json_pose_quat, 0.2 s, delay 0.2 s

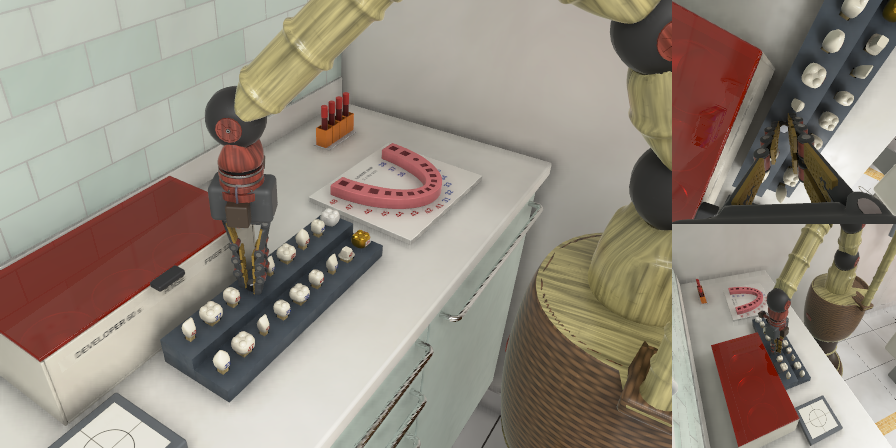R 563 274 71, 0 0 -100, -88 -48 0, 13. Camera 30 828 710, 45 -68 -58, -83 -56 0
{"arm": {"position": [0.563, 0.274, 0.071], "rotation": [0.001, -0.860, 0.511, 0.000], "gripper": 0.013}}

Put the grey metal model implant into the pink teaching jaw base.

{"arm": {"position": [0.563, 0.273, 0.095], "gripper": 0.000}}
